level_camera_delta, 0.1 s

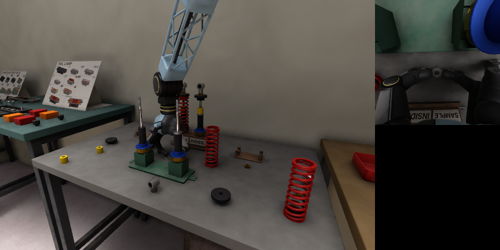R -68 340 671, 0 100 1, -85 -1 53, 19, tips 0 -23 157, 30 119 162, 0 19 159, -30 118 162. Camera 343, 0 30 95, 100 0 0

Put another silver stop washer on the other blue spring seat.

R501500500500500500485t500502499i500499501m500497499r500494505
